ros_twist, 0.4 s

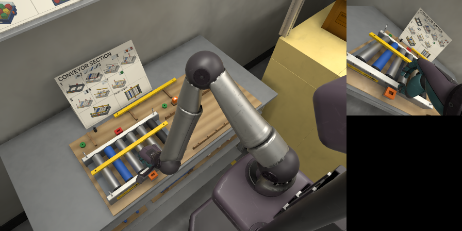R 414 255 136, 5 3 -100, 100 2 5, 26, tips 15 26 124, 23 67 125, 6 67 125, -10 40 66, -21 39 60. Base. Camera 8 420 1130, 44 -33 -83, -61 -79 -1

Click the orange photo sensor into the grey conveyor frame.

twist: {linear: {x: 0.022, y: -0.034, z: 0.062}, angular: {x: 0.00, y: 0.00, z: 0.00}}
gripper: {position: 0.026}
thumb: {thumb_x: 0.000, thumb_y: 0.000, thumb_z: 0.000}
index: {index_x: 0.000, index_y: 0.000, index_z: 0.000}
middle: {middle_x: 0.000, middle_y: 0.000, middle_z: 0.000}
ring: {ring_x: 0.000, ring_y: 0.000, ring_z: 0.000}
little: {little_x: 0.000, little_y: 0.000, little_z: 0.000}
cmd_vel: {linear: {x: 0.000, y: 0.000}, angular: {z: 0.000}}
